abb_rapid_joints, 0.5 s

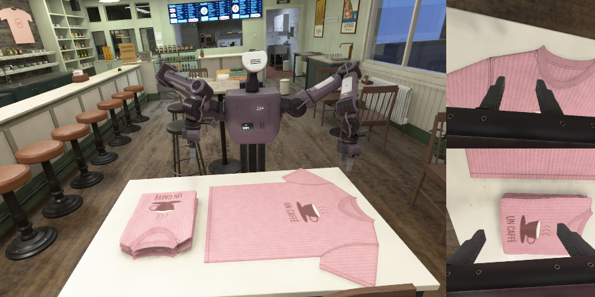R joints 156 39 -139 110 -82 39 -139, 434 -275 284, 2 -12 -99, 99 17 -1, 110. L joints 10 122 -16 126 -67 23 44, 335 413 149, 0 0 -100, 99 17 0, 47. Torso joints 667. Base. Camera 1398 -60 752, -91 -8 -42, -5 100 -7
T_ROB_R: MoveAbsJ [156.4,39.1,-139.0,110.4,-82.4,38.8,-139.1], vmax, fine, tool0;
T_ROB_R: g_MoveTo 110.0;
T_ROB_L: MoveAbsJ [9.6,122.3,-15.8,126.1,-66.5,22.7,43.5], vmax, fine, tool0;
T_ROB_L: g_MoveTo 47.1;
Set_torso [667.0];
Set_base [0.0,0.0,0.0];

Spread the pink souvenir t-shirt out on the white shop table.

T_ROB_R: MoveAbsJ [156.8,38.5,-141.0,107.3,-84.3,39.0,-137.6], vmax, fine, tool0;
T_ROB_L: MoveAbsJ [11.8,123.1,-20.0,127.0,-65.0,21.8,36.3], vmax, fine, tool0;
T_ROB_L: g_MoveTo 44.1;
